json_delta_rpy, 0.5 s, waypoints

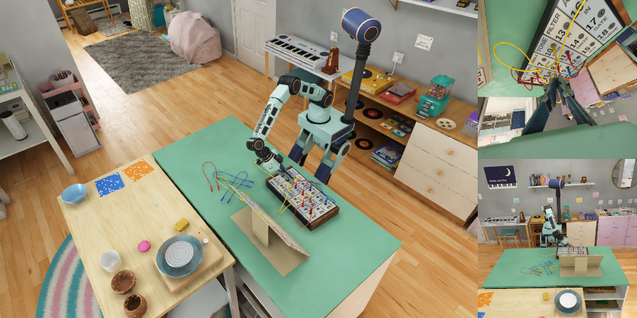R 501 257 169, -44 46 -77, -74 -68 1, 7. Base. Camera 1296 1012 1342, -40 -61 -68, -81 59 -6

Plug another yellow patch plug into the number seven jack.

{"arm": {"position": {"x": 5.6, "y": 38.1, "z": -62.0}, "rotation": {"roll": 4.9, "pitch": 3.5, "yaw": 7.9}, "grip": 0.00}}
